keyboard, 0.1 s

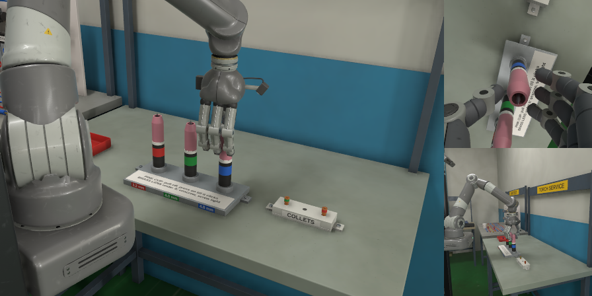R 13 421 977, 0 100 0, -27 0 -96, 45, tips 0 -33 175, 30 33 178, 0 35 178, -30 26 177. Camera 570, 1 41 91, 100 -3 0

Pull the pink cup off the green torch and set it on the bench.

> x1
